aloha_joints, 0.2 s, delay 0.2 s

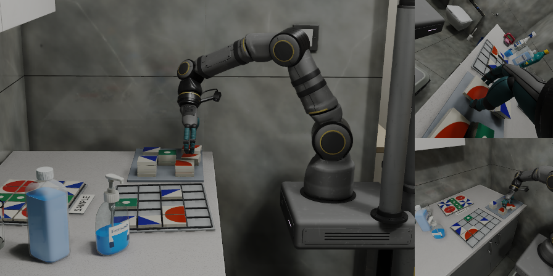R joints 9 20 -21 95 41 85 -124, 430 -77 988, 0 0 -100, 10 99 0, 46, tips 13 9 105, 18 68 105, 3 69 105. Torso joints 518. Base. Camera 416 1590 1490, -2 -96 -27, -100 2 1
[0.155, 0.357, -0.364, 1.664, 0.708, 1.482, -2.172, 0.58, 0.013, 0.009, 0.105, 0.018, 0.068, 0.105, 0.003, 0.069, 0.105, 0.518, 0.000, 0.000, 0.000]

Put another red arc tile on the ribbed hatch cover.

[-0.051, 0.204, -0.232, 1.851, 0.719, 1.286, -1.987, 0.40, 0.014, 0.021, 0.104, 0.017, 0.061, 0.104, 0.003, 0.064, 0.104, 0.518, 0.000, 0.000, 0.000]
